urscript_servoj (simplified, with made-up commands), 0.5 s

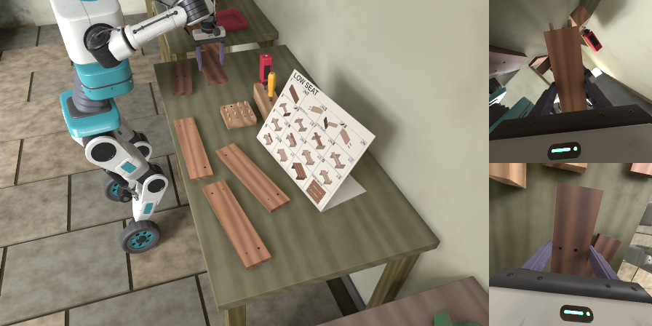R joints 112 14 -121 88 -66 67 162, 477 -57 110, -1 1 -100, -99 15 1, 85. L joints 79 41 -110 63 11 79 29, 504 94 182, -16 -99 0, 83 -14 54, 68. Torso joints 332. Base. Camera -66 -1475 998, 32 64 -70, 90 -44 0
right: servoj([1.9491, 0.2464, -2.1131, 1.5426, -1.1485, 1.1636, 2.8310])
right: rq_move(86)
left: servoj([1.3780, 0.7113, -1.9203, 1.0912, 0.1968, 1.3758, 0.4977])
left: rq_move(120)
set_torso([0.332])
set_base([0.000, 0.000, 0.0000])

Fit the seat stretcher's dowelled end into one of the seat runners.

right: servoj([1.7953, 0.1987, -2.1973, 1.5007, -1.2612, 1.0181, 2.8671])
right: rq_move(113)
left: servoj([1.4353, 0.6943, -2.0420, 1.0946, 0.2904, 1.3852, 1.0046])
left: rq_move(147)
set_torso([0.334])
set_base([0.000, 0.000, 0.0004])
